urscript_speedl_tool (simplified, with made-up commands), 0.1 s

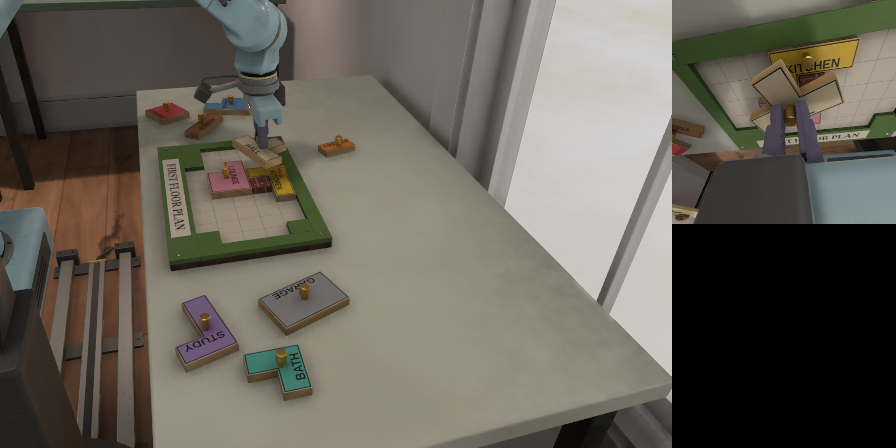R -115 444 911, 1 100 -1, 36 -1 -93, 12. Base. Camera 537, 2 57 82, 100 -4 0

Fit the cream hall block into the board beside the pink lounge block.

speedl(in_tool([-0.152, -0.144, 0.008, 0.01, -0.07, 0.72]), a=5)
rq_move(254)
set_base([0.000, 0.000, 0.00])
